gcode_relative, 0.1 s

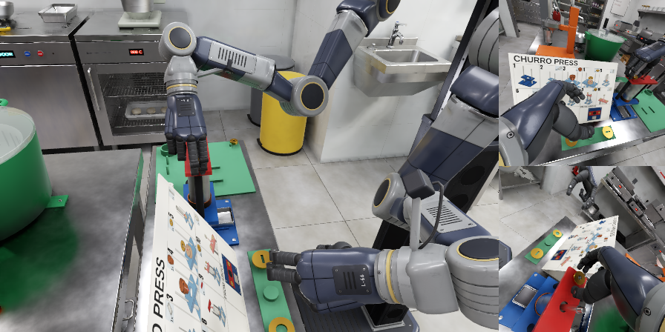R 528 22 252, 0 -1 -100, -6 100 -1, 37, tips 16 21 124, 23 72 125, 6 73 125, -10 40 66, -21 39 60. L 386 287 252, 7 -74 -67, -100 -9 0, 59, tips 15 -9 124, 23 -84 125, 6 -84 125, -10 -41 66, -21 -39 60. Base. Camera 532 580 643, -17 -79 -59, -98 18 4

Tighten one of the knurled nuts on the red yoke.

T1 G91 G1 X0.2 Y-0.3 Z0.5 A0.5 B0.2 C8.0 S36.9
T2 G91 G1 X0.0 Y0.0 Z0.0 A0.0 B0.0 C0.0 S59.2
